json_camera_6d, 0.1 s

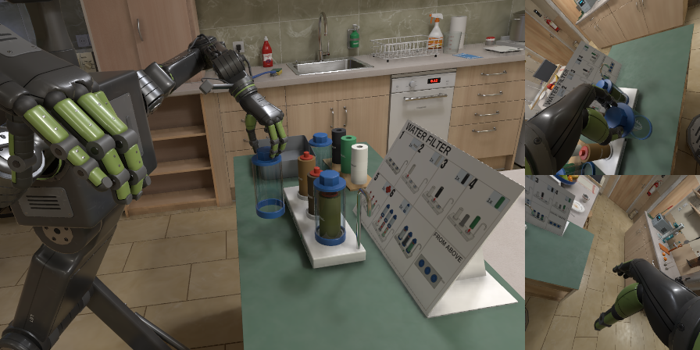R -167 3 343, 8 90 42, 98 0 -21, 96, tips 15 -12 123, 21 106 124, 4 106 125, -13 107 122, -28 104 102. L 7 -60 938, 8 91 42, -78 -20 59, 39, tips 14 -19 124, 23 -72 125, 5 -73 125, -10 -42 56, -22 -42 51. Base. Camera 595, -9 -90 -42
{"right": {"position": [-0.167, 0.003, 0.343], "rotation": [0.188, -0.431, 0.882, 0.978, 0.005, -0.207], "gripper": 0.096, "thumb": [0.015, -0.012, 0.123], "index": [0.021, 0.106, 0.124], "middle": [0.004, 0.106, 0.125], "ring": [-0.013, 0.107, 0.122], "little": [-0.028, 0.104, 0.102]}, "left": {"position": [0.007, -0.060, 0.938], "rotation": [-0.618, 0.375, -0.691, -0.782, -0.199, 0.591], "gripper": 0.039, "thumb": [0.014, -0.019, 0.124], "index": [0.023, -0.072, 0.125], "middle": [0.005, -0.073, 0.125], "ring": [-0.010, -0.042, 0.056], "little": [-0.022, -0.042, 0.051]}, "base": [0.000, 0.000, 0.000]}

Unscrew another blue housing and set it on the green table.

{"right": {"position": [-0.167, 0.003, 0.342], "rotation": [0.188, -0.431, 0.883, 0.978, 0.005, -0.207], "gripper": 0.096, "thumb": [0.015, -0.012, 0.123], "index": [0.021, 0.106, 0.124], "middle": [0.004, 0.106, 0.125], "ring": [-0.013, 0.107, 0.122], "little": [-0.028, 0.104, 0.102]}, "left": {"position": [0.012, -0.018, 0.958], "rotation": [-0.616, 0.377, -0.691, -0.783, -0.196, 0.591], "gripper": 0.024, "thumb": [0.017, -0.047, 0.116], "index": [0.022, -0.057, 0.121], "middle": [0.005, -0.059, 0.121], "ring": [-0.010, -0.042, 0.056], "little": [-0.021, -0.042, 0.051]}, "base": [0.000, 0.000, 0.000]}
